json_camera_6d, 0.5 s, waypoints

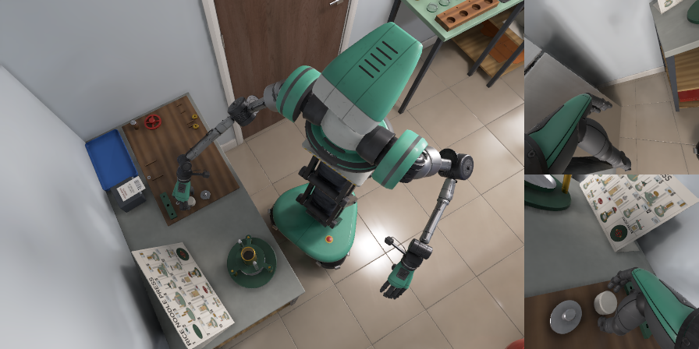R -338 120 1673, 4 38 93, -28 90 -35, 56, tips 15 11 124, 24 82 125, 6 83 125, -10 41 66, -22 39 60. L 500 412 1415, 6 37 93, 51 -81 29, 96, tips 15 12 123, 21 -101 126, 4 -106 126, -13 -107 122, -28 -104 102. Base. Camera 1609, -5 -39 -92
{"right": {"position": [-0.338, 0.120, 1.673], "rotation": [0.960, 0.240, -0.143, -0.276, 0.895, -0.350], "gripper": 0.056, "thumb": [0.015, 0.011, 0.124], "index": [0.024, 0.082, 0.125], "middle": [0.006, 0.083, 0.125], "ring": [-0.010, 0.041, 0.066], "little": [-0.022, 0.039, 0.060]}, "left": {"position": [0.500, 0.412, 1.415], "rotation": [-0.858, -0.456, 0.237, 0.510, -0.808, 0.293], "gripper": 0.096, "thumb": [0.015, 0.012, 0.123], "index": [0.021, -0.101, 0.126], "middle": [0.004, -0.106, 0.126], "ring": [-0.013, -0.107, 0.122], "little": [-0.028, -0.104, 0.102]}, "base": [0.000, 0.000, 0.000]}

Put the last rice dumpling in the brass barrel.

{"right": {"position": [-0.337, 0.123, 1.678], "rotation": [0.960, 0.241, -0.142, -0.277, 0.894, -0.351], "gripper": 0.044, "thumb": [0.015, 0.019, 0.125], "index": [0.024, 0.075, 0.125], "middle": [0.006, 0.075, 0.125], "ring": [-0.010, 0.040, 0.065], "little": [-0.021, 0.039, 0.060]}, "left": {"position": [0.500, 0.412, 1.415], "rotation": [-0.858, -0.456, 0.237, 0.510, -0.808, 0.293], "gripper": 0.096, "thumb": [0.015, 0.012, 0.123], "index": [0.021, -0.105, 0.125], "middle": [0.004, -0.106, 0.126], "ring": [-0.013, -0.107, 0.122], "little": [-0.028, -0.104, 0.102]}, "base": [0.000, 0.000, 0.000]}
